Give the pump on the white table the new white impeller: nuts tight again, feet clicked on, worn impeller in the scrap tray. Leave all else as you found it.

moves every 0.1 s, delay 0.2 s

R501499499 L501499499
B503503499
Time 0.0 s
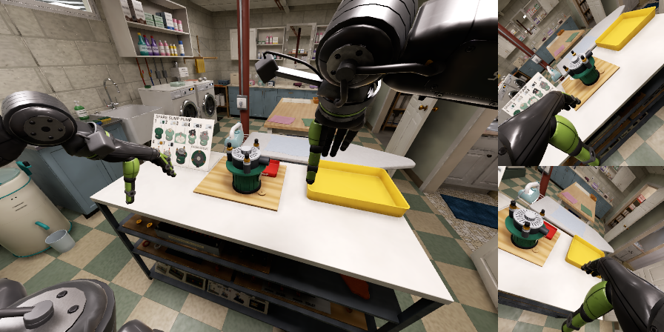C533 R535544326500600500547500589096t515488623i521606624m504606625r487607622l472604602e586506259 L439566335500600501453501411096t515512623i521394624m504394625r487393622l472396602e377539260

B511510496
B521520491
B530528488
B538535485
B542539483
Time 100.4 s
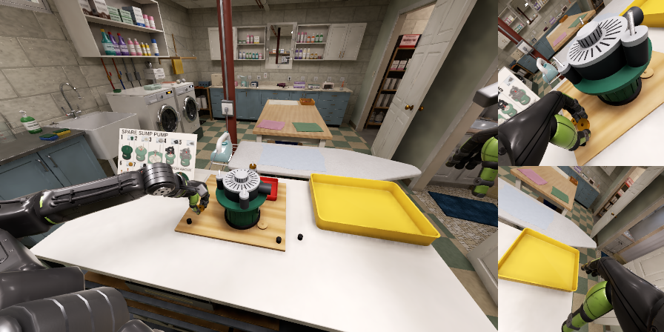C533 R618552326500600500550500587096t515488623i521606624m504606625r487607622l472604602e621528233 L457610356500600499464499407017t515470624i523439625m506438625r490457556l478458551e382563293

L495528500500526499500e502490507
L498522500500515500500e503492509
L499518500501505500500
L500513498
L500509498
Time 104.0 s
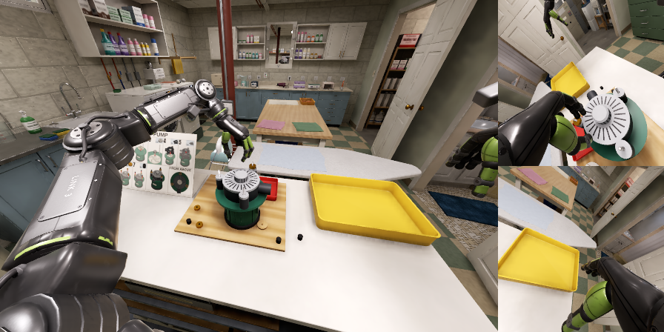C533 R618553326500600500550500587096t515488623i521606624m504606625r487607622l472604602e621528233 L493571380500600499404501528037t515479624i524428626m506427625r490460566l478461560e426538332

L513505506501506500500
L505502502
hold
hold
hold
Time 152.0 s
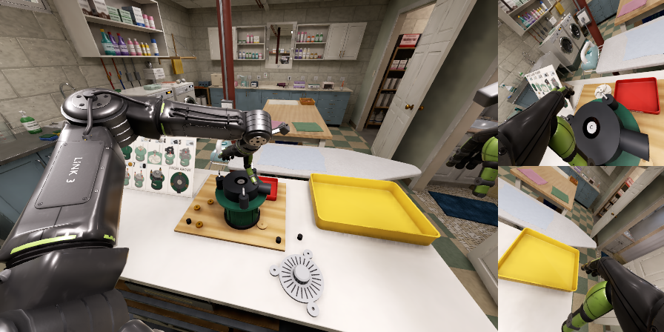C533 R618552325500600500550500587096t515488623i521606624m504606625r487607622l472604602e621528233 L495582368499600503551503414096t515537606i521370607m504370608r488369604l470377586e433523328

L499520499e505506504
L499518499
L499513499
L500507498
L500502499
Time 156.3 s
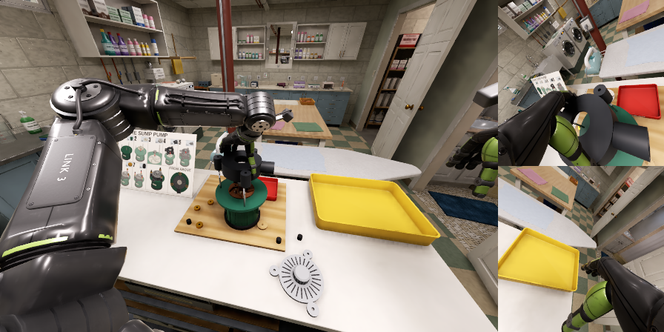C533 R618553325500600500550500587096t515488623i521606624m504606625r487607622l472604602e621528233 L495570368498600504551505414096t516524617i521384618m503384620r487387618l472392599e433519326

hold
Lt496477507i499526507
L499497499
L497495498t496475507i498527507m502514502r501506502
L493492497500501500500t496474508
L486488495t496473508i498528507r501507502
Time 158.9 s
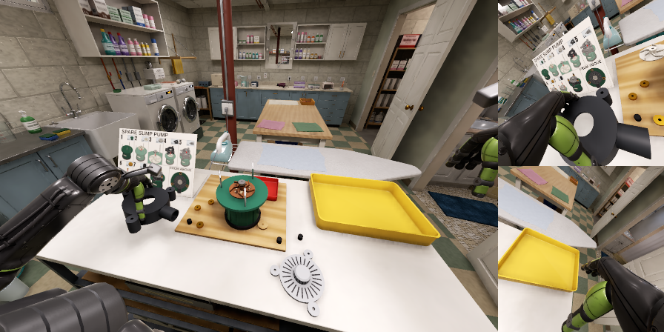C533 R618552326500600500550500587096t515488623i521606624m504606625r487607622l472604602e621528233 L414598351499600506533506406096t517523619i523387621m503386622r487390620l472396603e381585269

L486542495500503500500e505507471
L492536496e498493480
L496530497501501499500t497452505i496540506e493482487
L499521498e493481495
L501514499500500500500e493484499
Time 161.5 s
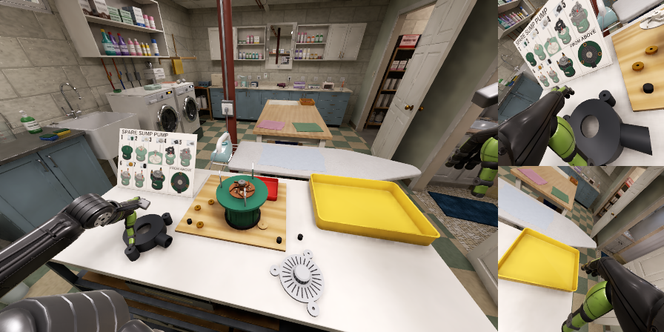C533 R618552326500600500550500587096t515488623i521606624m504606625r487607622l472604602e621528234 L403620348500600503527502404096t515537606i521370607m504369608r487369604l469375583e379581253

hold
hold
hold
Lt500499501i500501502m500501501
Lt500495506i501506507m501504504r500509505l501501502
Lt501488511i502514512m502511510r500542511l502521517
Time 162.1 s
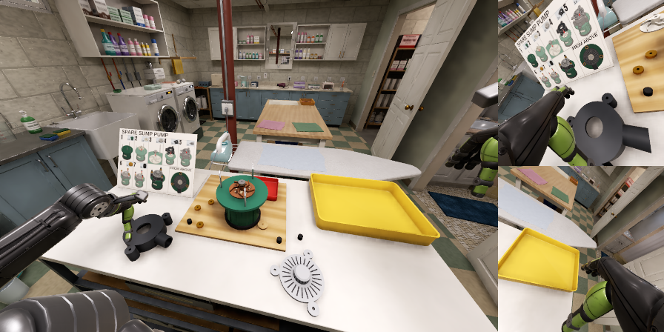C533 R618553326500600500550500587096t515488623i521606624m504606625r487607622l472604602e621528234 L403616348500600500527500404096t515537606i521370607m504369608r487369604l469375583e378580255

Lt501481514i502521514m502518514r501580489l506558519
Lt501481511i502518510m502520512r502575465l509579490
Li501511506m501514508r503543456l507560460
Lt499494502l505526462
Lt499498501m500502501l501504480
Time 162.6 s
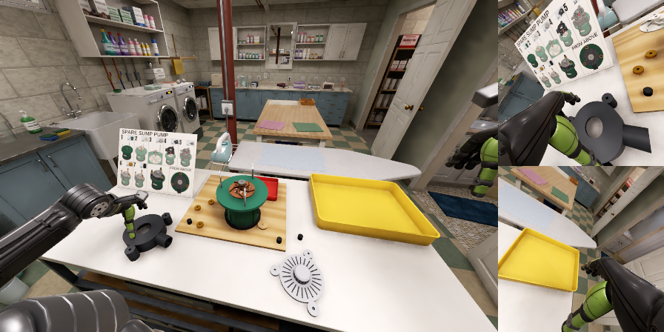C533 R618553326500600500550500587096t515488623i521606624m504606625r487607622l472604602e621528234 L403616348500600500527500404096t516519621i523390622m506387622r488448596l474435601e378580255

hold
Lr501500498l500500496
Ll500500498
Lr500500498
Lr500500498
L501496499500502500500t500488501i500515501m500512500
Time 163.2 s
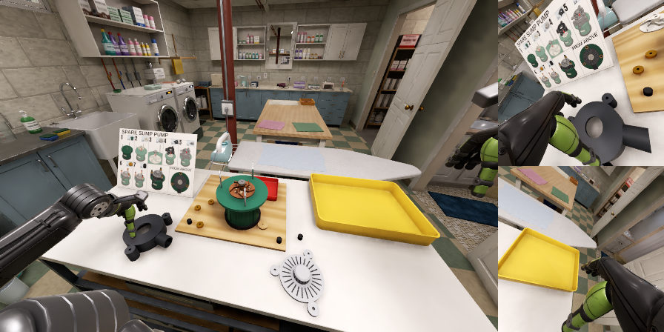C533 R618553326500600500550500587096t515488623i521606624m504606625r487607622l472604602e621528234 L403616348500600500527500404096t515513623i524394624m506394625r490460568l479461560e378580255

L501490499501505500500
L503481500501510500500t500486501i500512500m500512500
L506470501500516500500t500490500i500511500m500512500e498495505
L512462502500522500500t500492500i500512500m500512500e498494512
L521457504500526500500t500492500i500512500m500512500e498492521
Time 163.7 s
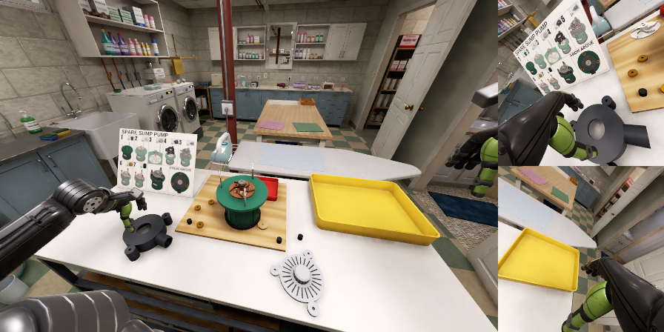C533 R618553326500600500550500587096t515488623i521606624m504606625r487607622l472604602e621528234 L404610348500600500516500401074t515498624i524410625m506407625r490460567l478461560e378579255

L529458506500528500500t500490500i500510500m500512500e498489528
L536463508500529500500t500489500i500505500m500505500e499486534
L540468509500529500500t500490500i500504500m500505500e500486536
L543472509500529500500t500496499i500504499m500504499r500500499
L545476509500529500500t501480495i499513497m500514496r500500498l500499498
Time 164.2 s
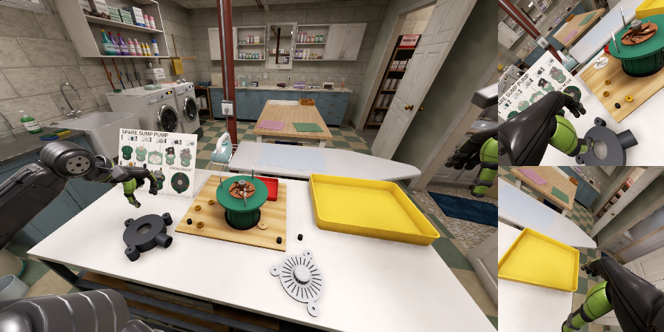C533 R618553326500600500550500587096t515488623i521606624m504606625r487607622l472604602e621528234 L419590352500600500465500406043t515483625i524426626m506424625r490460567l478461560e377574267

L547480509500529500500t500494499i500503499m500503499r500500499l501500500
L549484510500529499500t501481495i499507498m500508498r500499498l501500498
L549487510500528499500t499510503i500492502m500494503r500500501l500500501
L549489510500528500500l500500501
L549491510500528500500t499513503
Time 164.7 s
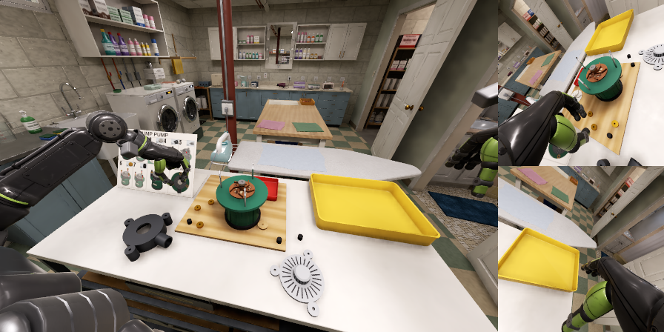C533 R618553326500600500550500587096t515488623i521606624m504606625r487607622l472604602e621528233 L445579358500600500420500439016t516465621i523435623m506434623r490460565l479461558e381562289

L549494510501528499500m500498500
L550496510501529499500
L550499510500529500500e539476539
L550501510500528500500e544481538
L546504510501527499500e545489534
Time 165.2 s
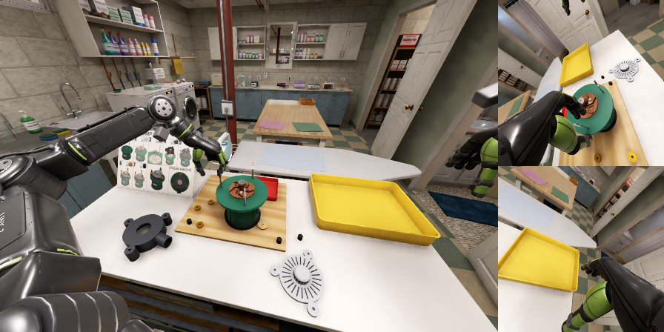C533 R618553326500600500550500587096t515488623i521606624m504606625r487607622l472604602e621528233 L470576363500600500401500485036t515479625i523427626m506428625r490460566l479461560e395549312

L541509508501524500500e544495529
L529510505501518500500e535499521
L516510502500512500500e522502512
L506507500500507499500e512500506
Le505499502
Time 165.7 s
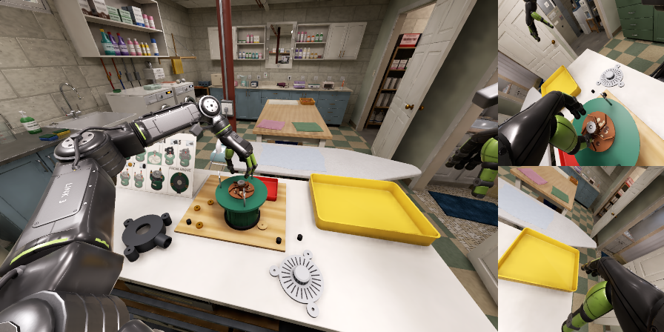C533 R618553325500600500550500587096t515488623i521606624m504606625r487607622l472604602e621528232 L493581369499600500406499534036t515479625i523427626m506427625r490460566l479461560e417543328

L499499499
hold
hold
hold
L500503499
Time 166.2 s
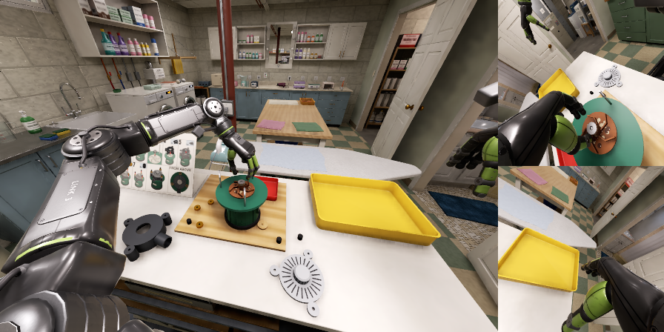C533 R618552325500600500550500587096t515488623i521606624m504606625r487607622l472604602e621528233 L495582369500600500407500538036t515479625i523427626m506427625r490460566l479461560e420543330

L499508498
L499513498
L499516499t500493500i500506500m500506500
L499514499500500501500t500487500i500512500m500512500
L499510499t500487500i500513500m500512500
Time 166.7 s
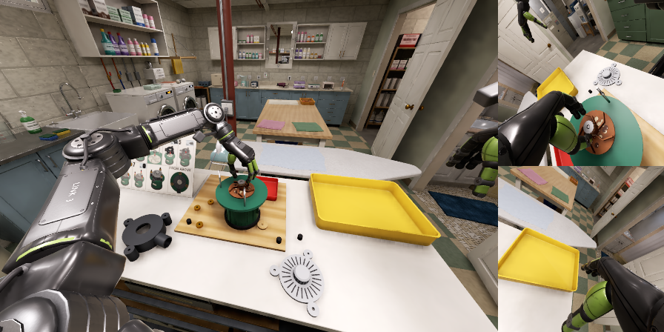C533 R618552325500600500550500587096t515488623i521606624m504606625r487607622l472604602e621528233 L495586369500600500407500538036t515479625i523427626m506428625r490460566l479461560e419544330

Lt501496499i500503499m500502499
L500501498t502489496i499503498m500501498r500499498l500500498
Lt503478492i499508496m500506496r500500497
Lt504474490i499511496m499509496l501500497
Lt504476491r500500497
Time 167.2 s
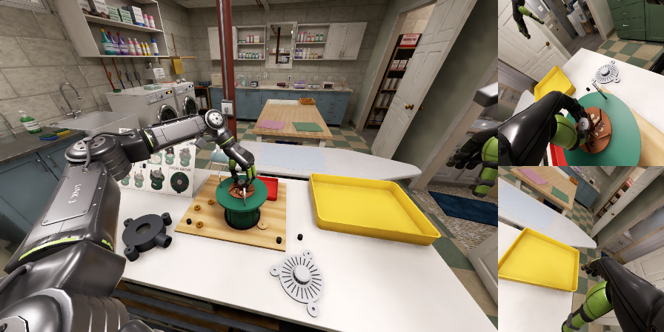C533 R618552325500600500550500587096t515488623i521606624m504606625r487607622l472604602e621528233 L494590369499600500407499538019t514471624i523436625m506437625r490460566l479461559e419546330

L501498497500499500500t504475490i498513496m499510496r500500497l501499497
L501498497500493500500t504476491
L501498497500484500500m500509497r500500497l500500498
L501499497501470500500t505475491l500500498
L501499498501459500500r499500497l500500498e476491484
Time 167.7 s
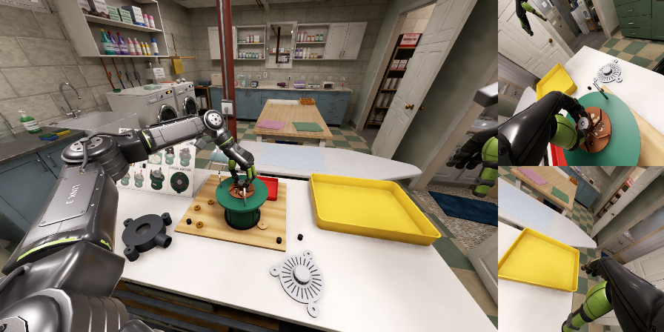C533 R618552325500600500550500587096t515488623i521606624m504606625r487607622l472604602e621528232 L494591369499600500405499530016t513468624i524437625m505439624r491460561l479460555e418546329

L501499498501456499500
L501499498501457499500r500499498l500499498
L501499498500458500500
L502499498500459500500
L502499498501459500500r499498499l500499499
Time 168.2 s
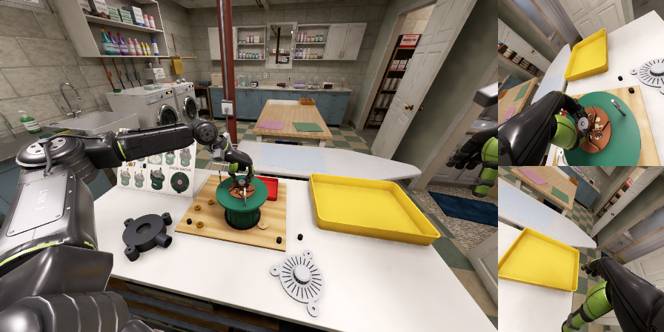C533 R618552326500600500550500587096t515488623i521606624m504606625r487607622l472604602e621528233 L494590369499600500410499457016t513468624i524437625m505438624r490460557l479460552e407543322

L502499498501458500500
L501499498501455500500
L501499499501452500500
L501499499501449501500
L501499500501446501500
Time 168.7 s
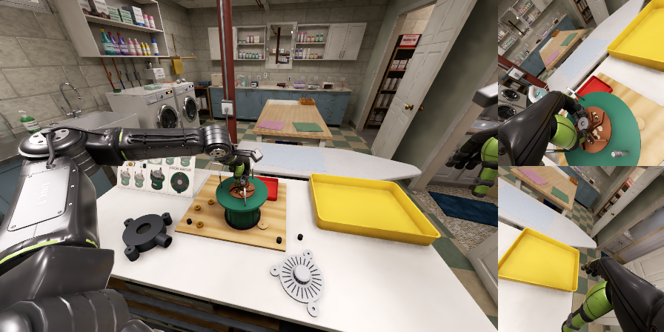C533 R618552326500600500550500587096t515488623i521606624m504606625r487607622l472604602e621528233 L494591369500600500469500405016t513468624i524437625m505438624r490458556l478458551e410539323

L501498500501444501500t507475490r500499500e551484517
L500498500502444501500
L500498501502444501500e551490510
L499498501501444501500e549488505
L499497501501444500500e546487501
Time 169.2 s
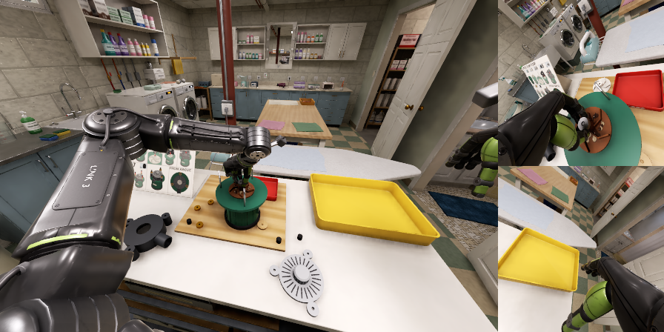C533 R618553326500600500550500587096t515488623i521606624m504606625r487607622l472604602e621528233 L494591369500600500556500417016t514469624i524437625m505439624r490457556l478458551e433532332

L498497501502447500500t505481493i498510497m500506497e540493500
L498497501502461501500t501493498i499504499m500502499
L498497501501477500500t500501500i500499500m500499500e517499500
L498497501500495500500t500503500i500497500m500497500e508492497
L498497500500512500500t501504500i500495500m500496500e499490496
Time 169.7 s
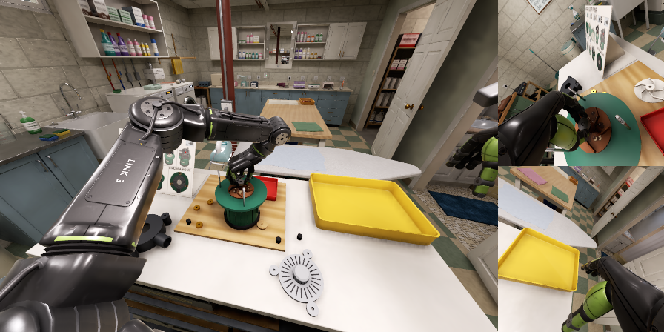C533 R618553325500600500550500587096t515488623i521606624m504606625r487607622l472604602e620528233 L494591369499600500600501500017t513469624i524436625m505437625r490457556l478458551e453528334

L498498499500532500500t503507500i500494500m500493500r500502503l500501503
L498499499500547500500r500501503
L499499499499553500500t501503500m501496500r500502507l501502506
L499500499499554500500r500500504l501501503
L500500498499554500500r500500504l500500502
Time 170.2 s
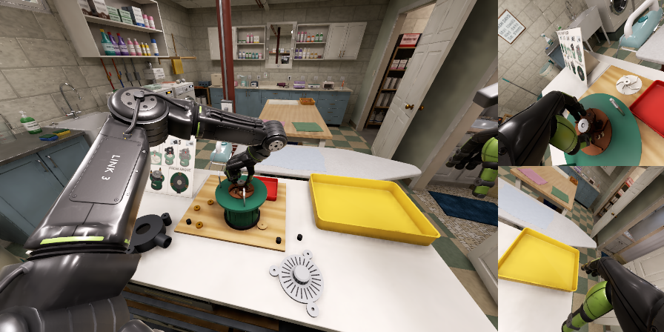C533 R618553325500600500550500587096t515488623i521606624m504606625r487607622l472604602e621528233 L494591369499600500587501451033t515478624i524430625m505430625r490458559l478460553e448523331

L500500498499555499500r500500502l500500502
L500500499499555499500r500500502
L499500499499554499500
L499499498499551499500r500501501l500500502
L500499499500548499500r500501501e468518487
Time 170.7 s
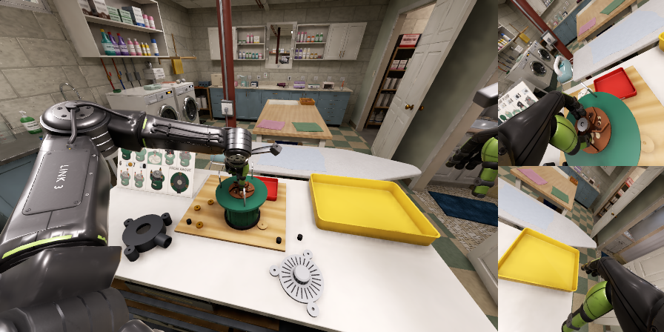C533 R618553325500600500550500587096t515488623i521606624m504606625r487607622l472604602e621528233 L494591369499600500502500400033t515478624i524429625m506429625r490459564l478461558e423528327

L500499499500545499500
L500499500499541499500r500500501
L500499500499539499500l501500500
L500499500500539500500e499517504
L500499500500540500500e505522509
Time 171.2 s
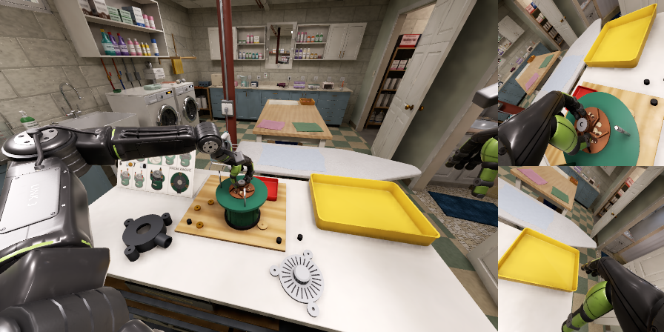C533 R618553326500600500550500587096t515488623i521606624m504606625r487607622l472604602e621528233 L494591369499600500425499434033t515477624i524429625m506429625r490460566l478461559e407538321

L499500500499542500500e512523513
L499499499499547500500
L500498499499547500500t500494500i500506500m500506500
L501498499500536499500t500489500i500511500m500511500
L501498498500521499500t500489500i500511500m500511500
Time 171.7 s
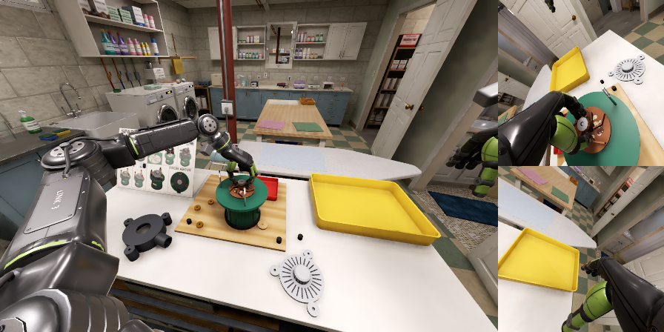C533 R618552326500600500550500587096t515488623i521606624m504606625r487607622l472604602e621528233 L494590369499600500400499509033t515477624i524430625m506429625r490460566l479461559e411547326

L500498498500502500500t501499500i499500500m500499500
L500499498501485501500t501489496i499502498m500501498r500500498l500500498
L499499498501468501500t502478492i498507497m499506496r500500497
L500499499501456500500t503475491i499510497m499510496r500500497l501500497
L501498498501454499500t504476491i498513496m499511496r500500497
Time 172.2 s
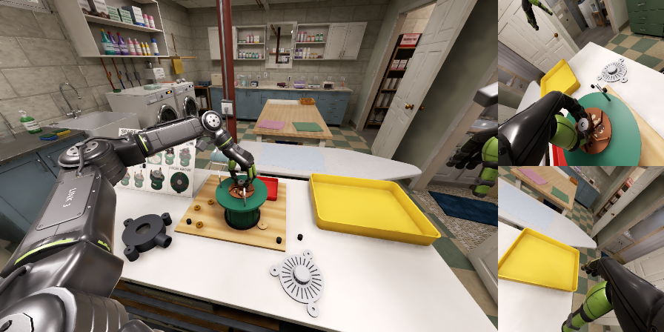C533 R618552325500600500550500587096t515488623i521606624m504606625r487607622l472604602e621528232 L494591369499600500402499519019t514470624i524436625m506436624r490460565l479461558e416548328

L501498498501456499500i498514496r500500497l501499498
L501499499500458500500r500500497l500500498
L502499499500458500500m500510496r500500497l500500498e501490499
L501499498501457500500
L501499498501455501500t505476491r500499497l500499498e515495510
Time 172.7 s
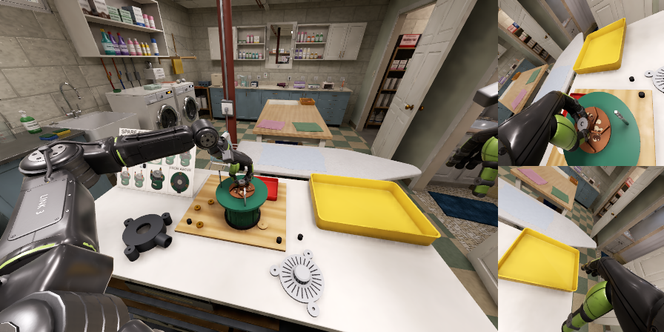C533 R618552326500600500550500587096t515488623i521606624m504606625r487607622l472604602e621528233 L494590369499600500420499440016t513469623i524438625m505438624r490460561l479460555e406547322

L501499499500451501500
L500498499500447501500
L500498499501445501500t506476491r500499498l500499498
L500498500501445501500e549484519
L500498500501444501500e553482516
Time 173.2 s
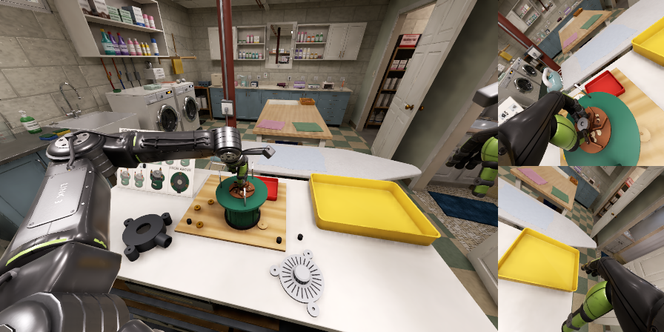C533 R618552326500600500550500587096t515488623i521606624m504606625r487607622l472604602e621528233 L494590369500600500499500400016t513469623i524438625m505438624r490459557l479459552e415542327

L499498500501444502500i497513495r499498499e554476510
L499497500500444502500e554469502
L498497500500444501500e552469497
L498496500501444501500t505477492i498512496e545484498
L498496500501454501500t502489497i499506498m500504498e533497500
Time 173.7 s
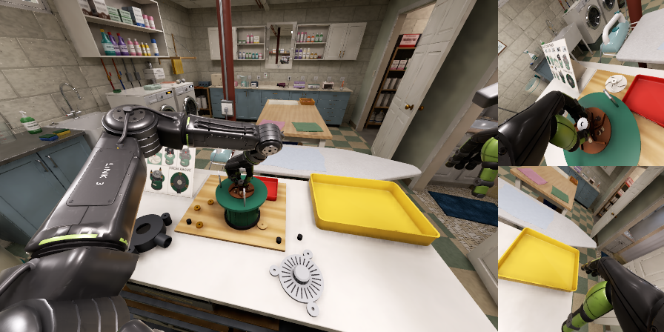C533 R618553326500600500550500587096t515488623i521606624m504606625r487607622l472604602e621528233 L494591369500600500586500449016t514469624i524438625m505438624r490457555l478458551e441531334

L498496500500470500500t500501500i500499500m500500499e520502501
L498496500500484500500t500502500i500498500m500498500
Lt501504500i500496500m500496500
Lt502505500i500493500m500493501r500501502l500501502
Lt502506500m501493501r500502505l500501503
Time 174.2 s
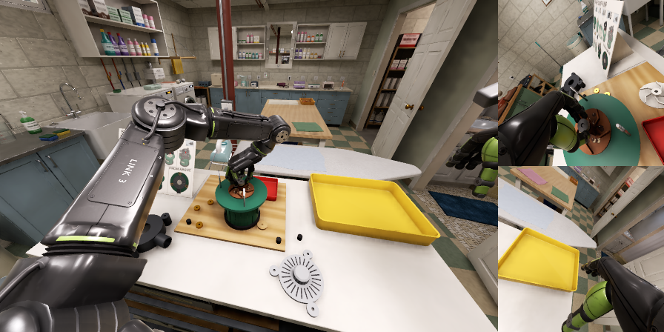C533 R618553325500600500550500587096t515488623i521606624m504606625r487607622l472604602e621528233 L494591369499600501600500506020t513472624i524436625m505437624r490457555l478458551e455527333

Lt501503500m501496500r500501504l501503504
Lm501499500r500502506l501501505
Lr500500504
L499500498r500499503l500500503
Lr500500502
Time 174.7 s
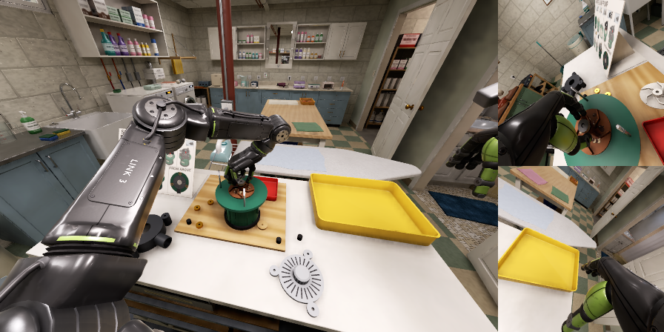C533 R618553325500600500550500587096t515488623i521606624m504606625r487607622l472604602e621528233 L494590369499600500600501507033t515477624i524430625m506429625r490459562l479461556e455528333

Lr500501503l500500502
hold
hold
L499499499500507500500
L499499499500517500500
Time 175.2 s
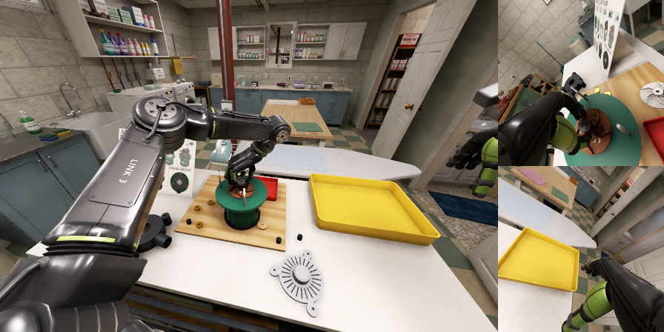C533 R618553325500600500550500587096t515488623i521606624m504606625r487607622l472604602e621528233 L494591369499600500600501507033t515477624i524430625m506429625r490460566l478461559e455528333

L499499499500533500500
L498499499499547500500e474491495
L498499498499553500500
L499499498499554500500
L500500499499554500500e456501491
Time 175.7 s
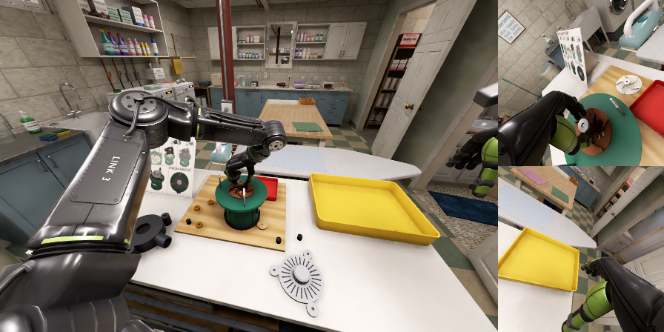C533 R618553325500600500550500587096t515488623i521606624m504606625r487607622l472604602e621528233 L494591369499600500587501451033t515477624i524430625m506429625r490460566l478461559e447525332

L500500499499554499500
L500500499499554499500e450515488
L499500499499554500500
L499500498499551500500e459519486
L499500499499547499500
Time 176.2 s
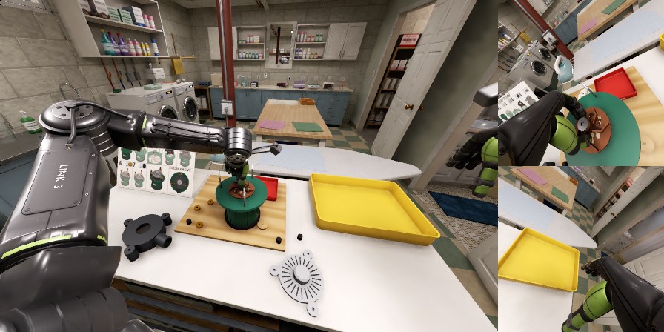C533 R618553326500600500550500587096t515488623i521606624m504606625r487607622l472604602e621528233 L494591369499600500502500400033t515477624i524430625m506429625r490460566l478461559e423527327

L500500500499544499500
L500500500499541499500
L500499500499539499500
L500499500500539499500e498517503
L500498500500539499500e502523507
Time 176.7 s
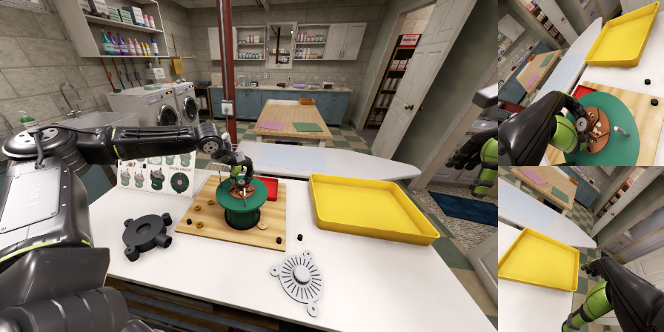C533 R618553326500600500550500587096t515488623i521606624m504606625r487607622l472604602e621528233 L494591369499600500426499433033t515477624i524430625m506429625r490460566l478461559e407537321

L499499499499541500500e511525513
L499499499499546500500e521522518
L500499499500549500500t500495500i500505500m500505500
L501498499500538499500t500489500i500511500m500511500
L501498499500522500500i500511500m500511500
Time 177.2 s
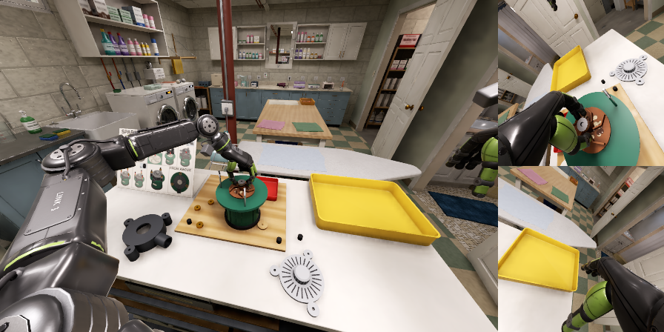C533 R618552326500600500550500587096t515488623i521606624m504606625r487607622l472604602e621528233 L494591369499600500400499498033t515477624i524430625m506429625r490460566l478461559e411548326

L500499498500504500500t501500500i499500500m500499500
L499499498501487500500t501493498i499500499m500500499r500500498l501500499
L499499499501470501500t501484495i499503498m500504497r500500497l501500497
L500499499500457501500t502481494i499507497m499508496
L500499498501454500500t502484494i499507497r500500497l501500497
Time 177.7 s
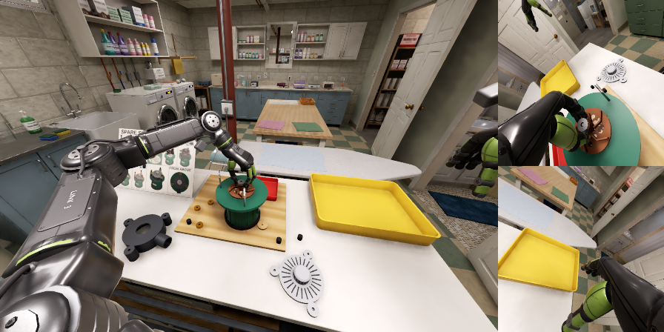C533 R618553325500600500550500587096t515488623i521606624m504606625r487607622l472604602e621528233 L494591369499600500402499520020t515471624i523437625m506436625r490460565l479461559e415550329

L501499498501456499500t502482494i499510497m499511496r500500497
L501498499501458499500l501500498e492492493
L501498499500458500500r500500497l500500498
L500499498500457500500l500500498
L500499498501455500500
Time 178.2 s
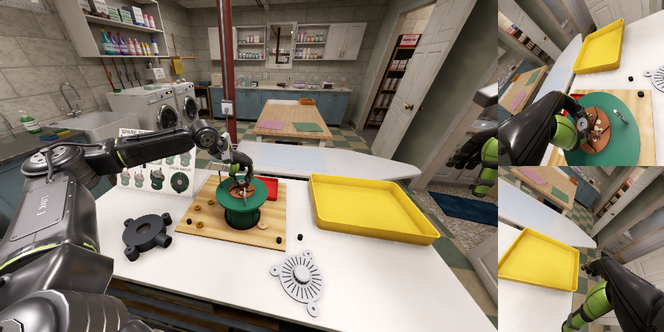C533 R618552326500600500550500587096t515488623i521606624m504606625r487607622l472604602e621528233 L494591369499600500419500441017t515469623i524438624m505437625r490460561l479460555e406548322

L500498498501451501500r500499497l500499498e524497516
L500498499500448501500
L500498499500445500500e544486521
L499498499501444501500
L499498499501444502500r500499499l500499499e551483516
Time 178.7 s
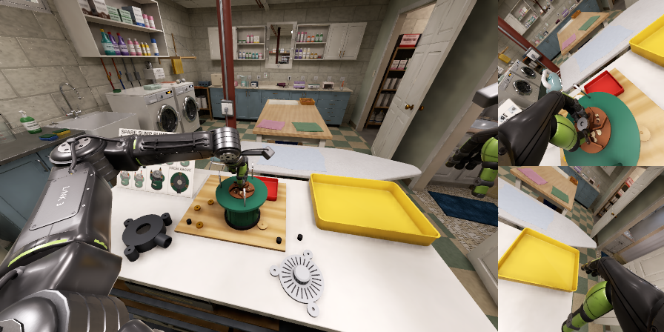C533 R618553326500600500550500587096t515488623i521606624m504606625r487607622l472604602e621528233 L494591369500600500497500400016t515469623i524438625m505437625r490459557l479460552e415545328

L499498499500445501500e552473509
L498497499501445501500e551465502
L498497499501445501500r499498499e551467498
L498497500501444501500e546480497
L498496500501453500500t501491498i499505499m500504499r500499500e534494499
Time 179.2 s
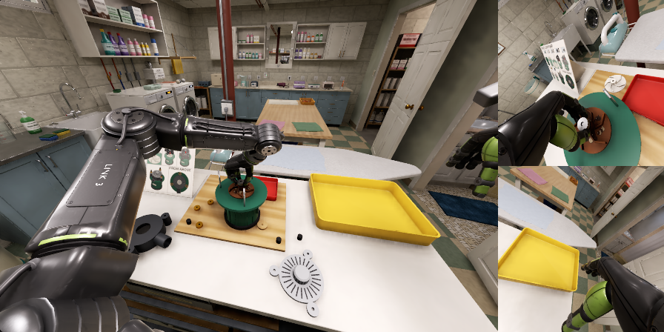C533 R618553325500600500550500587096t515488623i521606624m504606625r487607622l472604602e621528233 L494591369500600500585500447016t515469624i524438625m505438624r490458556l478458551e440532334

L498496499501469500500t501500500i500499500m500501500r501501500e521498499
Lt500502500i500498500m500498500e511496498
L498497499500505500500t501503500i500496500m500496500r500501500
L498499499499523500500t500505500i500493500m500493500r500501502l500501501
L499500499499541500500t500505500m501494500r500502506l501502505
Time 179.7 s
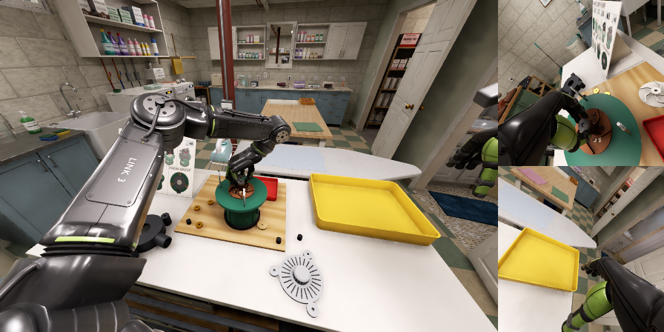C533 R618553325500600500550500587096t515488623i521606624m504606625r487607622l472604602e621528232 L494590368499600500600501503021t515472624i524437625m505436625r491458556l478458551e455526332

L499500499499552500500t500504500r499500505l501502505
L499500499499555500500t500501500r499501503l501502504
L499500499499554499500r500500502l500500504
L500500498499554499500i499499500r500500502e453504490
L500501498499554500500r500500502
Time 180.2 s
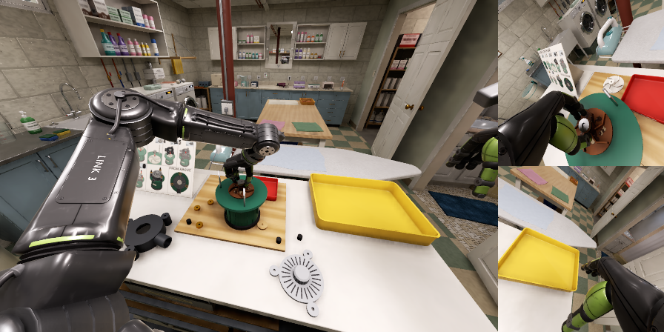C533 R618553325500600500550500587096t515488623i521606624m504606625r487607622l472604602e621528233 L494590369499600500575501434032t515478624i524430625m506430625r490459561l479461556e441523331

L500501498499555500500r500500502l500500501
L500500499499553499500r500500502
L500499499499550499500r500500502
L499500499499547499500
L499499500500543499500
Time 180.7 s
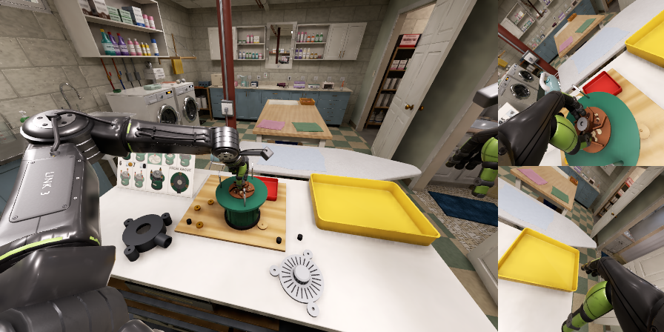C533 R618553326500600500550500587096t515488623i521606624m504606625r487607622l472604602e621528233 L494590369499600500473500404033t515477624i523429625m506430625r490460565l478461559e416531324

L500499500500540499500
L500499500499539499500
L500499500499539499500e502517506
L500499499499540500500e508522511
L499500499500544500500e518523517
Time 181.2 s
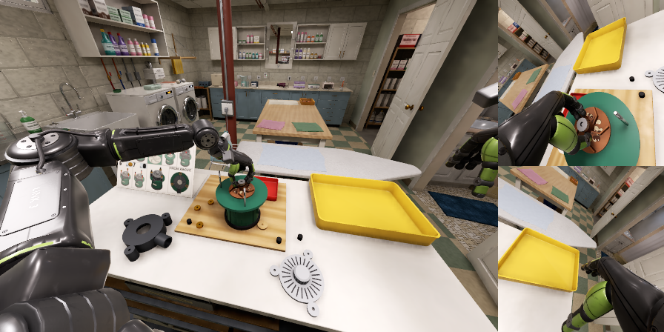C533 R618553326500600500550500587096t515488623i521606624m504606625r487607622l472604602e621528233 L494590369499600500412499452033t515477624i523429625m506430625r490460566l478461559e406540321

L500499499500549500500m500501500
L500498499500543500500t500489500i500510500m500511500
L501497498500529500500m500511500
L500498498500515500500t500490500i500510500m500505500
L500499498500506500500t500502500i500502501
